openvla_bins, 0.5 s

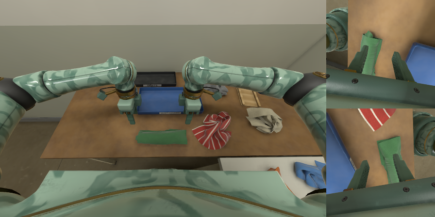R 105 35 482, 0 71 70, -1 70 -71, 50. L -130 36 481, 0 72 70, 0 -70 72, 50. Base. Head 0 58. Camera 546, 0 -53 -85

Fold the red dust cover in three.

133 124 124 138 128 128 116 123 124 123 138 127 129 116 128 128 128 128 128
